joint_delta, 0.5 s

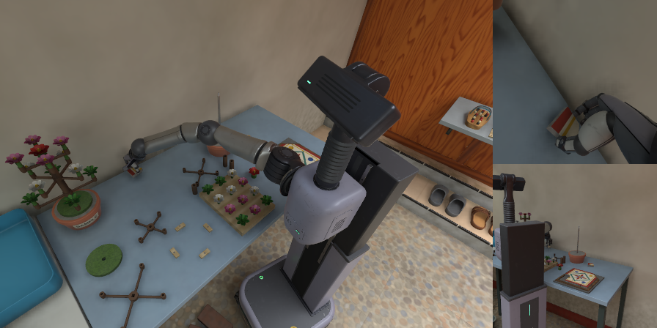R joints 104 64 35 45 -87 -41 58, 487 -647 32, 0 0 -100, 39 -92 0, 24, tips 13 12 105, 13 62 105, 5 36 59, -8 34 53. Torso joints 726. Base. Camera 488 280 867, -39 -61 -69, -87 50 5

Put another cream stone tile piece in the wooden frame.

R837685427969147276706485t501516498i501485497m500500495r500500497 B500500500
